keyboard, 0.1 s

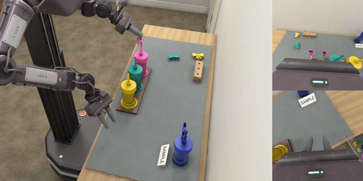R -106 928 733, 46 82 -34, -60 0 -80, 33. L 24 755 1136, 82 53 -21, -25 0 -97, 0. Base. Camera 1823, 0 71 71, 100 -1 0

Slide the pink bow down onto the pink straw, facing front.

L> d1 f5
